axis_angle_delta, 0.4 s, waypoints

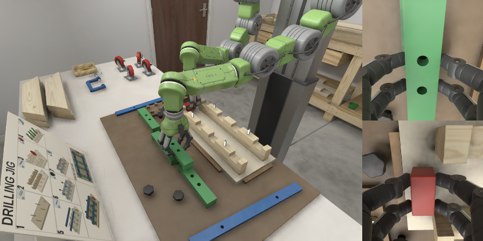R 450 -114 928, 0 2 -100, -2 100 2, 21, tips 19 -18 146, 18 19 146, -18 19 146, -18 -18 146. L 666 123 940, 0 0 -100, -100 -1 0, 31, tips 18 23 145, 18 -24 146, -18 -24 146, -18 23 146. Base. Camera 920 598 1481, -40 -68 -61, -86 52 -1

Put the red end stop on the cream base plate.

right position: 0.0 0.0 -0.8; gripper: 0.6; thumb: 0.0 3.0 -1.6; index: 0.0 -4.3 -2.7; middle: 0.0 -4.2 -2.6; ring: 0.0 4.1 -2.5
left position: 0.0 0.0 0.0; gripper: 1.6; thumb: 0.0 -2.9 -1.4; index: 0.0 4.2 -2.3; middle: 0.0 4.2 -2.3; ring: 0.0 -4.1 -2.3
base: 0.0 0.0 0.0
